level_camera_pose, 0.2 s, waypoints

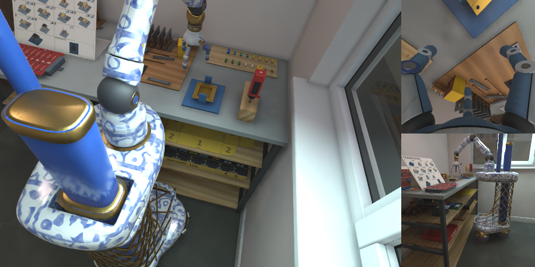R 29 660 978, 0 100 8, -100 1 -9, 126, tips 0 -71 147, 61 36 147, -62 35 146. Base. Camera 1628, 8 78 62, 99 -10 0
R507665494500600508400501491126t500500500i500500500m500500500 B500500500

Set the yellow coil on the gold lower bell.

R505665502500600510407504463126i501499500
